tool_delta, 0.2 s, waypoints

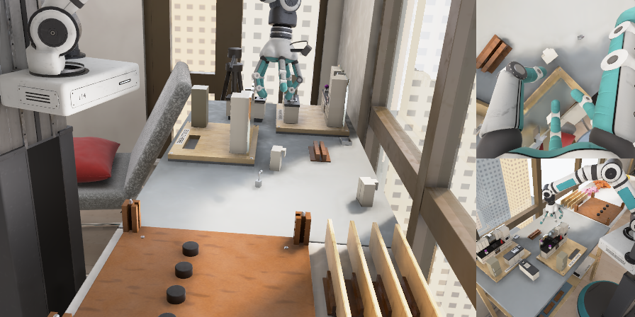R 113 323 1298, -7 96 -26, -98 -1 22, 59, tips 0 -37 147, 112 -36 130, 22 31 147, -22 31 147, -112 -36 130. Base. Camera 518, 1 37 93, 100 -4 0

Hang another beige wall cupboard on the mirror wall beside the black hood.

R503487548501501501499t500500500i502499498m500500500r500500500l498499498 B500500500
